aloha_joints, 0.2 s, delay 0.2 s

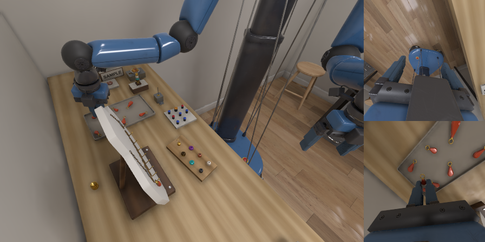R joints 51 23 75 -7 -94 -63, 382 -626 69, -5 -12 -99, -20 97 -11, 12. L joints -18 8 106 0 -114 18, 451 95 122, 0 0 -100, 0 -100 0, 94. Torso joints 802. Base. Camera 772 -291 509, -67 -6 -74, -13 99 4
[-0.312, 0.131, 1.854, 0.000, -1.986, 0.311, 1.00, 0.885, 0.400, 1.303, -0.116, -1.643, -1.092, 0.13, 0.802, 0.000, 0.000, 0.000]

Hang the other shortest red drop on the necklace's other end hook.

[-0.313, 0.131, 1.855, -0.001, -1.986, 0.313, 1.00, 0.642, 0.116, 1.757, -0.483, -1.617, -1.466, 0.00, 0.802, 0.000, 0.000, 0.000]
